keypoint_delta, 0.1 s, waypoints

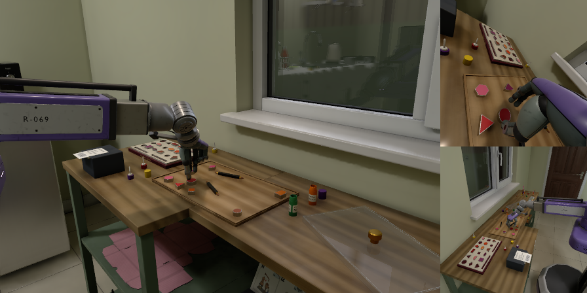R -103 380 986, 0 100 3, 15 -3 99, 37, tips 15 21 122, 24 74 123, 7 73 123, -8 32 78, -18 32 70. Base. Camera 429, -1 29 96, 100 3 0

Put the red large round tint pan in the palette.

R499506500501499499502499498t500500500i500500500m500500500r500499499l500500500 B500501500
